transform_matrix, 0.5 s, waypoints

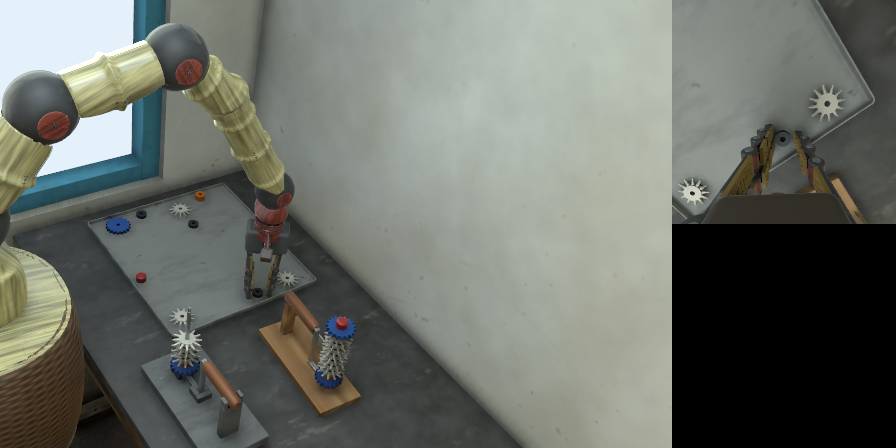R 622 -5 25, -1 0 -100, 86 -51 0, 32. Base. Camera -174 -1085 1295, 53 58 -62, 81 -56 17
matrix: 0.513 0.858 -0.007 0.622 0.858 -0.513 -0.003 -0.005 -0.006 -0.004 -1.000 0.025; gripper: 0.032
base: 0.000 0.000 0.000

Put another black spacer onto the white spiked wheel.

matrix: 0.513 0.858 -0.011 0.622 0.858 -0.513 -0.003 -0.005 -0.008 -0.008 -1.000 0.023; gripper: 0.000
